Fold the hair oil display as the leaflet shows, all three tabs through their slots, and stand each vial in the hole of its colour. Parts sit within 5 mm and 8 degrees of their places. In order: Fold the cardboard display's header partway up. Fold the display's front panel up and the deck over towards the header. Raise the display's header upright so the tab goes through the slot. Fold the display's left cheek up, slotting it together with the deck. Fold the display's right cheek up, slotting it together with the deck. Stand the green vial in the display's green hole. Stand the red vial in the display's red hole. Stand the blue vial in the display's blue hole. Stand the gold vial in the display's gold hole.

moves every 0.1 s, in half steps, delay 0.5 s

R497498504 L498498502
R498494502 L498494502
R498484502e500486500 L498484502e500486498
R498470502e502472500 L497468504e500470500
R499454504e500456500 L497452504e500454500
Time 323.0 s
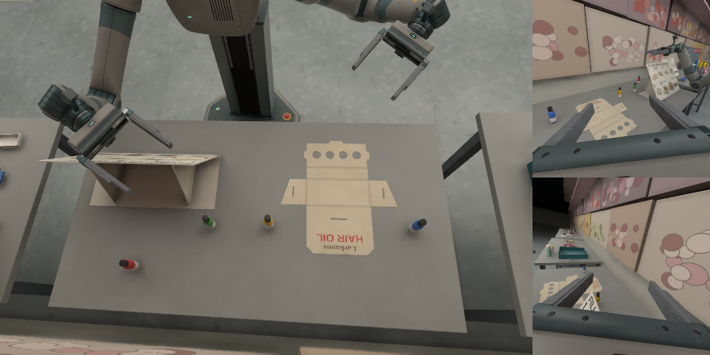C568 R425668327581518443443497418128e351724412 L564694399433519428426483565128e575727510

R497440504e501446496 L499440504e504446499
R497434504e499440494 L499434504e507442497
R498436502e499442496 L500438502e505444497
R500444502e500446498 L498444502e502446498
R497446504e500448500 L498446502e500448500
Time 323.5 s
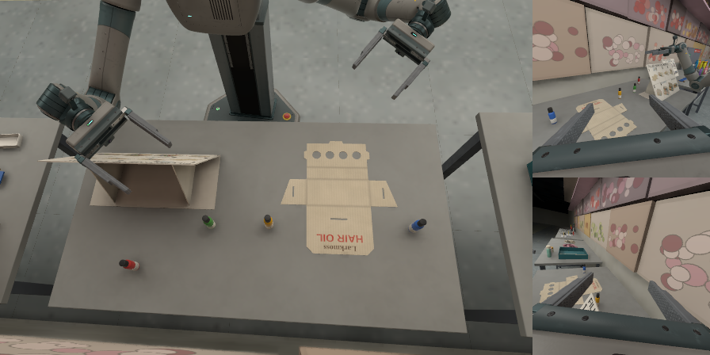C568 R425666327581518443443497418128e351722412 L564692399433519428426483565128e575725510

R497446504e500448500 L497446504e500448500
R497446504e500448500 L497446504e500448500
R497444504e500448500 L497444504e500448498
R497444504e500448500 L498444502e500448498
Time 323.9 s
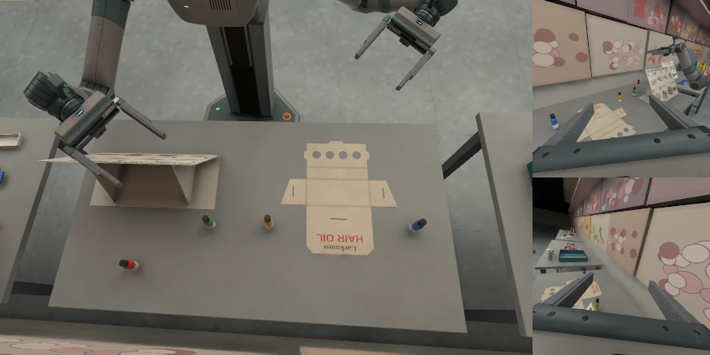C568 R425656327581518443443497418128e351712411 L564682399433519428426483565128e576716510

R498446502e502448500 L498446502e500448498
R500446502e500448500 L500446502e500448498
R498450502e502450502 L499450504e498450500
R497460504e501456508 L499458504e494454501
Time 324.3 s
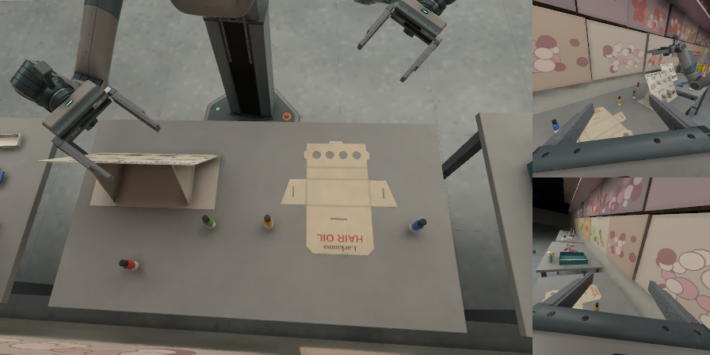C568 R425647327581518443443497418128e351703411 L564673399433519428426483565128e576707510

R497474504e501472508 L497474504e494468501
hold
hold
hold
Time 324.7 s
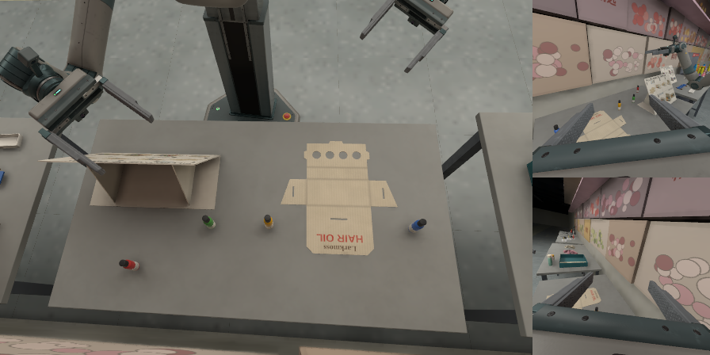C568 R425638327581518443443497418128e351694411 L564664399433519428426483565128e576698510

hold
B501504501
B502513503
B504524506
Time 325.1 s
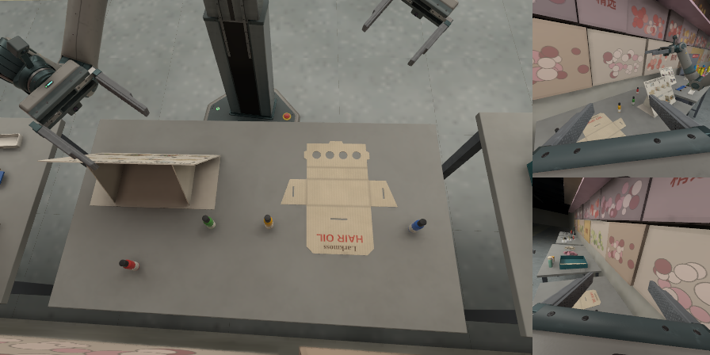C568 R425633327581518443443497418128e351688412 L564659399433519428426483565128e575692510

B506536509
B508546511
B510553513
B510558514
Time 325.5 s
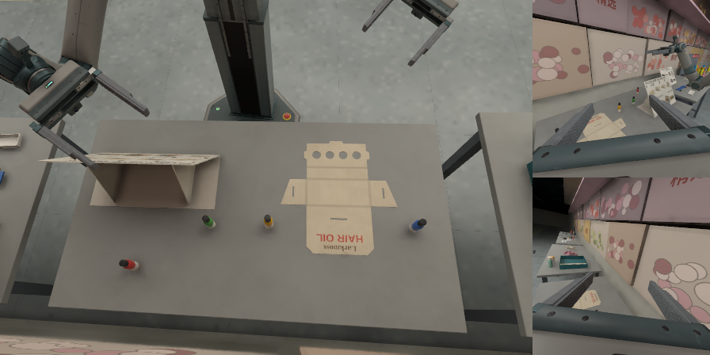C568 R425633327581517444443497418128e351688412 L565659399433519428426483565128e576692510

B511561515
B511562515
B510560515
B509555514
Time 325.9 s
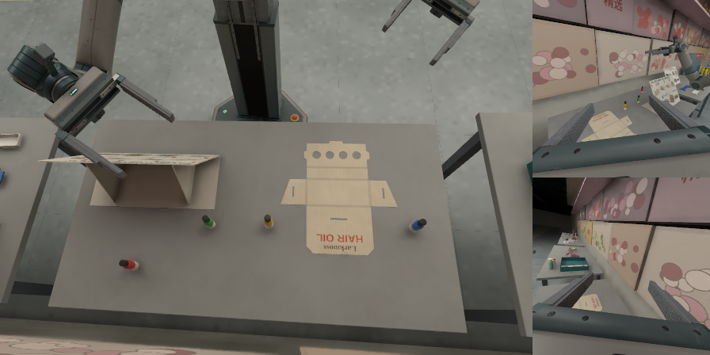C568 R447633320582517446446497416128e373688402 L584659396435519426424483563128e594691507

B508549512
B507541510
B506532508
B504520505
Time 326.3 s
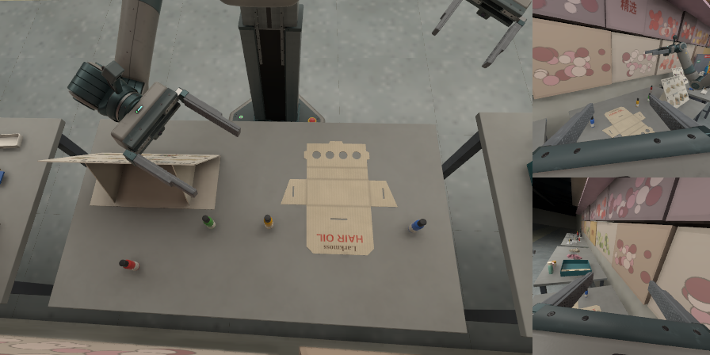C568 R476633312584518449449497414128e396688392 L610659394438519424422483560128e613691505

B502509502
hold
hold
hold
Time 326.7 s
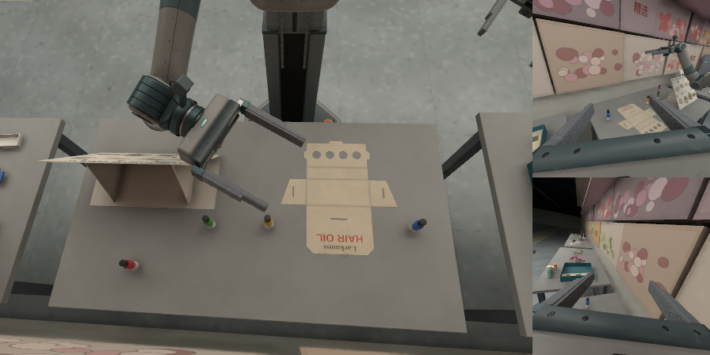C568 R504633306586518452452497412128e420688383 L635659392441519422420482557128e633691504

hold
hold
hold
hold
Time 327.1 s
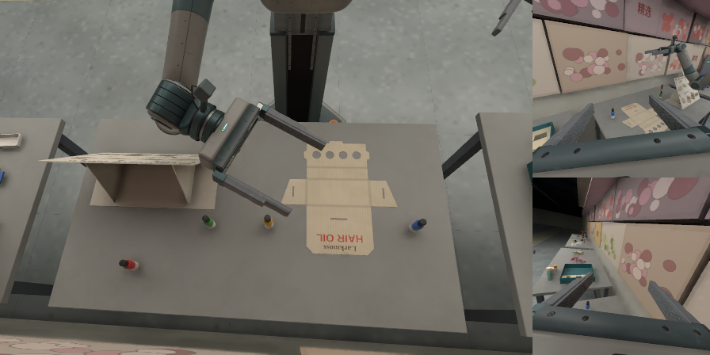C568 R510633304587518453453497412128e426688381 L640659392441519421419483556128e638691504

hold
R505516512500500508460 L479508486502504494460
R517538523499500518460 L462522465504508486460
R530562535500500531460 L442538439506514479460
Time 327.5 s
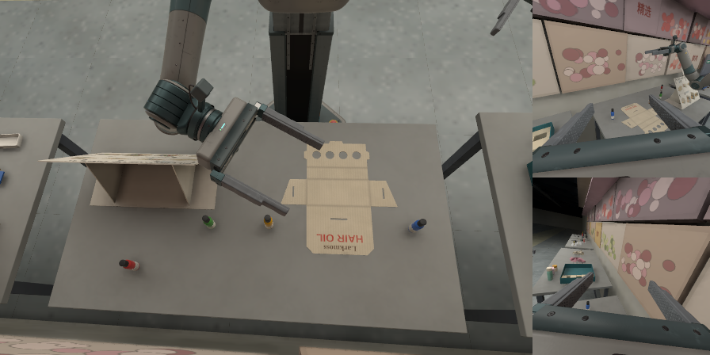C568 R510633305587518453453497412128e426688381 L640659392441519421419483556128e638691504

R536580543500500539460 L427550425507516473460
R538588545500500546460 L417554416508518469460
R537590549500500548460 L413556415508518469460
R537590549500500548460e512488485 L413556415509518467460
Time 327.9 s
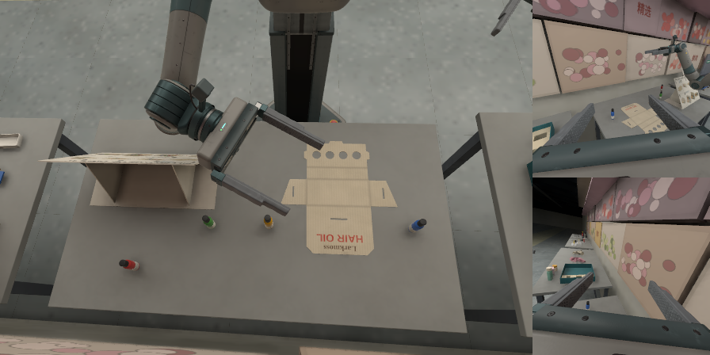C568 R510633305586518453453496412123e426688381 L640659391441519421419483556111e638691504

R536588551500500548485e521490483 L413556415509518467483
R537588549502500546500e530488479 L416556413509518467500
R537588549502500546500e535488476 L416556413508520469500
R537588549502500548500e540490475 L416556411508520469500
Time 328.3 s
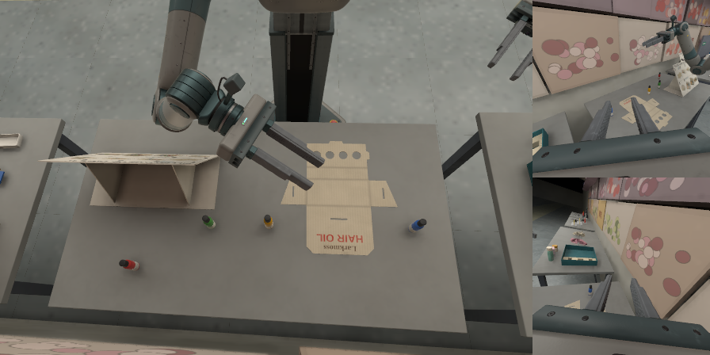C568 R517646311581536453455487412043e425688381 L629667379438531428423492563046e645691496

R535586549500498548500e544486475 L418556414506518469500
R531580548501498544500e535472470 L422552419506516469500
R529574545502498540500e524458463 L429548425506516471500
R526566542500500537500e522448458 L436542431507516473500
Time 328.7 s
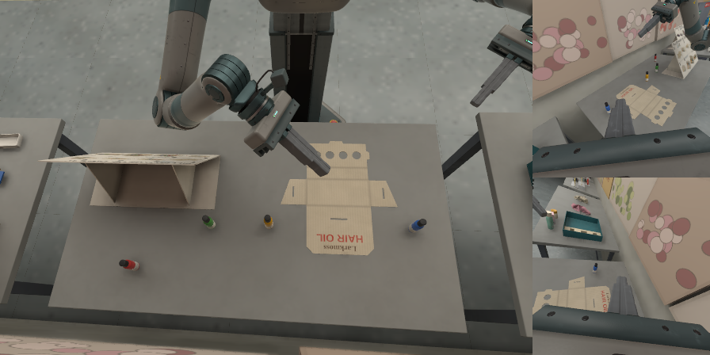C568 R524663320566559453460473412000e429685377 L612678362438548438431503572000e659685477

R523562537501500535500e526444457 L440540436507514475500e503480366
R521560537499500533500e532444459 L444538439506512477500e476516373
R523562537501500535500e542442458 L441540434506514477500e440556368
R526570542500500537500e558436455 L433544426505516474500e420566356
